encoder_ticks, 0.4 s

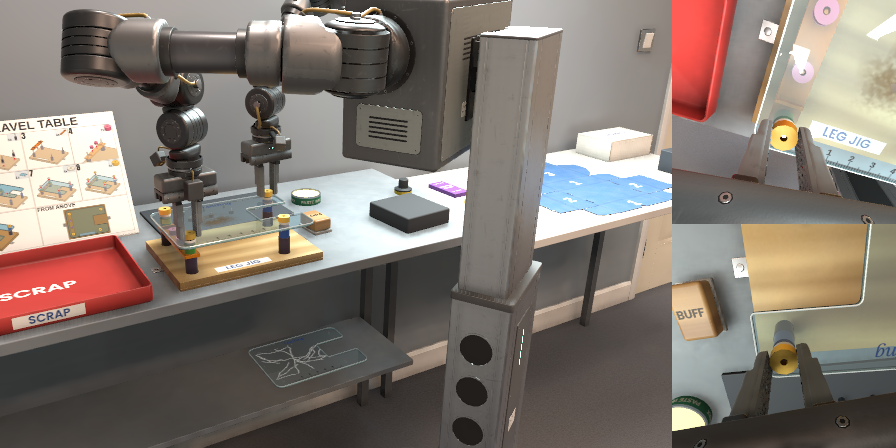R joints 105 0 -132 105 -46 4 -148, 460 -64 957, 0 0 -100, 37 93 0, 25. L joints 93 33 -114 117 -69 -8 148, 442 231 957, 0 1 -100, -42 -91 -1, 24. Torso joints 838. Base. Camera -404 1159 1453, 45 -82 -36, -87 -49 2
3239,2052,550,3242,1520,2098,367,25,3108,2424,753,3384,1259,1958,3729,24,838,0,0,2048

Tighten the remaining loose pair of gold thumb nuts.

3220,2064,575,3235,1489,2089,550,17,3107,2423,747,3384,1266,1955,3533,18,838,0,0,2048
